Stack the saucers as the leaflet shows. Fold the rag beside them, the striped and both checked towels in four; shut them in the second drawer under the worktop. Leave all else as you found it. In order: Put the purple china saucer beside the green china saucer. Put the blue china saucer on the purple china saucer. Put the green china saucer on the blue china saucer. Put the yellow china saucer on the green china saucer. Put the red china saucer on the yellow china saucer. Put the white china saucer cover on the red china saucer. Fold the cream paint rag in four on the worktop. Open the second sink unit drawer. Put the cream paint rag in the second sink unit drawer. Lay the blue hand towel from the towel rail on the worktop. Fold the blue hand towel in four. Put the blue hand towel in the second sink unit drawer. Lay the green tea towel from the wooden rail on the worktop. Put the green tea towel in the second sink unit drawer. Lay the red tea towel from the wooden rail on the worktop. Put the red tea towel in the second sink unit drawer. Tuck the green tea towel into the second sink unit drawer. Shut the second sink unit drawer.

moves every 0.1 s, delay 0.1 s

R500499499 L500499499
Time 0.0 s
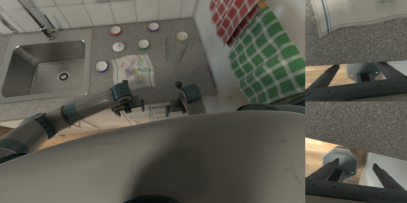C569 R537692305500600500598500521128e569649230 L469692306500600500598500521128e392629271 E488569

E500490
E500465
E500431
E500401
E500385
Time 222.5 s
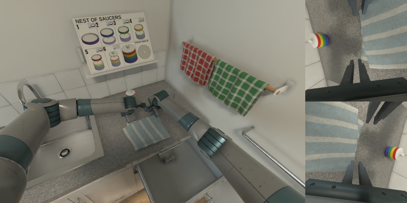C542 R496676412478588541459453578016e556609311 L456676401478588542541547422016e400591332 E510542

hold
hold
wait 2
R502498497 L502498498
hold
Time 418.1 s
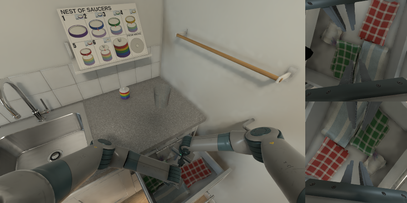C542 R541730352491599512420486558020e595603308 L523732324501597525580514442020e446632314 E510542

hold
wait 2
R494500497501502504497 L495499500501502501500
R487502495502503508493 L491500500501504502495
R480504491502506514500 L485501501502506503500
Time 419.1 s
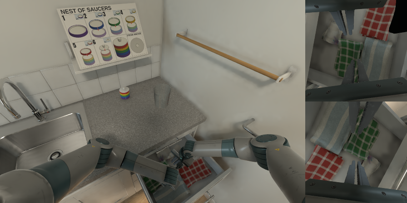C542 R532732349472594517430468564008e602611301 L517732325499596528574520436012e441631315 E510542

R471505489504509521492 L478502502503509505496e490494506
R471505490504508520500 L478502502503509505500e491494506
R472505491504507518500 L478502502504509505500e491494505
R471505494503505514500 L478501502504509504500
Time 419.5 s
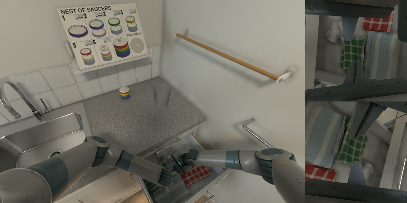C542 R523734346453585524446451568000e604619293 L510733326497595532565526429005e437629317 E510542

R469506496502503510500 L479501502503508504495
R468506498501502506500 L478503502503508505500
R469507499501501505500 L479504502503508505500
R469506500501501504500 L480506502503507504500
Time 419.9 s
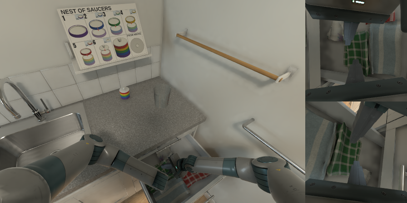C542 R513737345445579528455444569000e598624291 L503734327496593536557532424000e434628318 E510542

R469507499501500504500 L481507502503506503500
R469507499501501504500 L481509501503505503500
R469507500501501504500 L481510501503505503500e494500499
R472506500501501504500 L483510501503504503500
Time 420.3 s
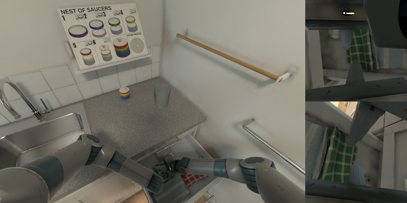C542 R503740345441575529458441569000e589627293 L496737327495592539550537422000e431628317 E510542

R475505501 L486508501502503502500
R480503500501500502500 L488507501502503502500
R484502499501500502500 L491505500
R490501499 L494503500
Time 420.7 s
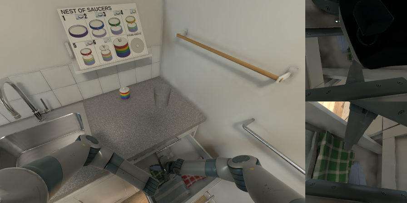C542 R495742346439573530461439569000e581628295 L492740328494591542546540421000e430629316 E510542

hold
hold
L500500499
hold
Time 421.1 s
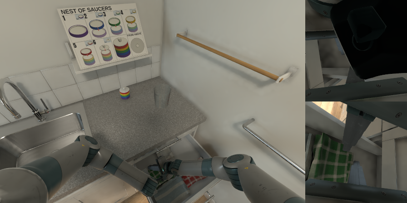C542 R493742346438572530461438568000e579628295 L491741328494590542545540420000e429629316 E510542

hold
R500498498
hold
R499501498 L500503499
R499504498 L500506499
R498506499 L500509499
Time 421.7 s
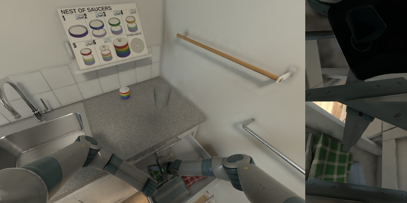C542 R493743346438572530461438568000e578627296 L491742328494590542545540420000e430629316 E510542

R498506500 L500510499
R498506500 L500511499501501500500
R497505500 L500510499
L500507499
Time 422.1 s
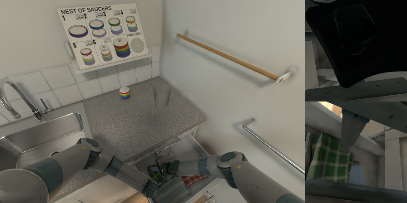C542 R492746346438572530461438568000e573627297 L491746328494590543545541420000e431631314 E510542

R499501499
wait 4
R500499498 L500500499
R500500498
L500501499
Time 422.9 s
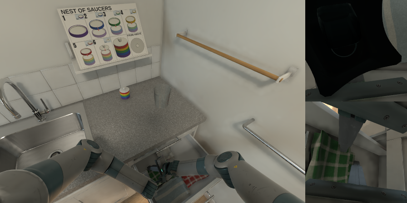C542 R492746347438572530461438568000e572627298 L491747328494590543545541420000e431632313 E510542

R500501498
L500501499
L500501499
R500500499
